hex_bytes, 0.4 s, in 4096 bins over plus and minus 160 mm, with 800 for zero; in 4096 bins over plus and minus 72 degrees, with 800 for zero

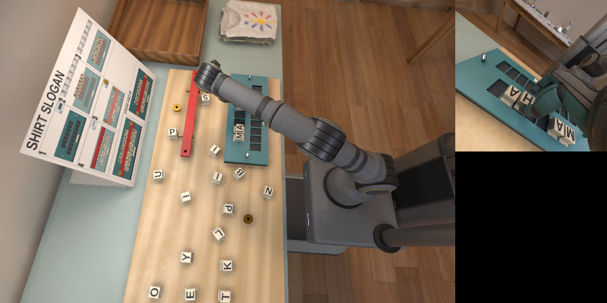R 95 684 448, 2 98 20, 100 0 -7, 12, tips 12 21 104, 13 53 106, 5 37 54. Base. Camera 739, 6 93 37, 100 -7 0

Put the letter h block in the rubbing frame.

7F77FE85D800800800FFF800800800800800800800800800800800800
